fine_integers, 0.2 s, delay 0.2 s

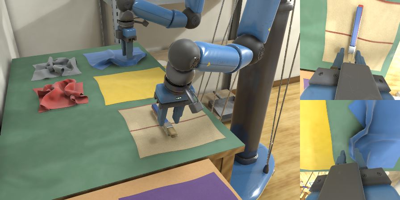R 433 -226 858, 2 0 -100, 17 -99 0, 30. L 478 322 859, 4 -27 -96, -100 3 -5, 36. Base. Camera 762 927 1312, -30 -81 -50, -93 36 -2
43261,-22583,85776,31264,2696,252,3036,47816,32202,85888,20537,-21394,3286,3628,0,0,0

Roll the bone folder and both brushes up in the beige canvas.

46594,-20161,86277,30613,6598,465,3035,49490,32619,86035,21017,-21776,2790,3328,-10,-1,0
